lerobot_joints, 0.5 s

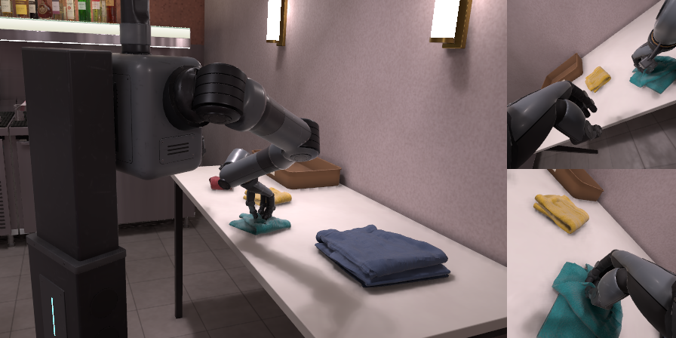R joints 66 19 -97 82 32 -71 110, 566 64 832, -3 0 -100, 98 -21 -3, 2, tips 18 41 120, 25 59 123, 6 61 124, -14 58 121. L joints -7 62 -5 131 47 -65 24, 492 309 992, 0 0 -100, -97 25 0, 26, tips 17 -26 124, 25 -68 125, 6 -68 125, -14 -68 121. Torso joints 729. Base. Camera -557 -853 1367, 74 62 -25, 65 -76 4
{"right_j1.pos": 66.1, "right_j2.pos": 19.0, "right_j3.pos": -96.8, "right_j4.pos": 82.0, "right_j5.pos": 31.9, "right_j6.pos": -70.8, "right_j7.pos": 110.1, "right_grip.pos": 2, "right_thumb_x.pos": 17.6, "right_thumb_y.pos": 41.5, "right_thumb_z.pos": 120.3, "right_index_x.pos": 24.7, "right_index_y.pos": 59.4, "right_index_z.pos": 123.3, "right_middle_x.pos": 5.6, "right_middle_y.pos": 60.9, "right_middle_z.pos": 123.6, "right_ring_x.pos": -13.6, "right_ring_y.pos": 58.2, "right_ring_z.pos": 121.2, "left_j1.pos": -6.8, "left_j2.pos": 62.4, "left_j3.pos": -5.2, "left_j4.pos": 130.6, "left_j5.pos": 47.1, "left_j6.pos": -64.7, "left_j7.pos": 23.7, "left_grip.pos": 27, "left_thumb_x.pos": 16.9, "left_thumb_y.pos": -25.8, "left_thumb_z.pos": 123.7, "left_index_x.pos": 25.4, "left_index_y.pos": -68.0, "left_index_z.pos": 124.7, "left_middle_x.pos": 5.6, "left_middle_y.pos": -67.8, "left_middle_z.pos": 124.7, "left_ring_x.pos": -14.4, "left_ring_y.pos": -67.7, "left_ring_z.pos": 121.3, "t1.pos": 728.6, "forward.pos": 0.0, "left.pos": 0.0, "turn_left.pos": 0.0}

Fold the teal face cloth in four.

{"right_j1.pos": 66.6, "right_j2.pos": 19.3, "right_j3.pos": -96.5, "right_j4.pos": 83.3, "right_j5.pos": 31.6, "right_j6.pos": -72.2, "right_j7.pos": 110.4, "right_grip.pos": 0, "right_thumb_x.pos": 18.6, "right_thumb_y.pos": 52.0, "right_thumb_z.pos": 117.1, "right_index_x.pos": 23.6, "right_index_y.pos": 50.2, "right_index_z.pos": 120.9, "right_middle_x.pos": 5.6, "right_middle_y.pos": 54.4, "right_middle_z.pos": 122.5, "right_ring_x.pos": -13.5, "right_ring_y.pos": 55.3, "right_ring_z.pos": 120.8, "left_j1.pos": -6.8, "left_j2.pos": 62.4, "left_j3.pos": -5.2, "left_j4.pos": 130.6, "left_j5.pos": 47.1, "left_j6.pos": -64.7, "left_j7.pos": 23.7, "left_grip.pos": 26, "left_thumb_x.pos": 17.0, "left_thumb_y.pos": -26.0, "left_thumb_z.pos": 123.8, "left_index_x.pos": 25.0, "left_index_y.pos": -68.1, "left_index_z.pos": 124.7, "left_middle_x.pos": 5.6, "left_middle_y.pos": -67.9, "left_middle_z.pos": 124.7, "left_ring_x.pos": -14.0, "left_ring_y.pos": -67.8, "left_ring_z.pos": 121.3, "t1.pos": 728.6, "forward.pos": 0.0, "left.pos": 0.0, "turn_left.pos": 0.0}
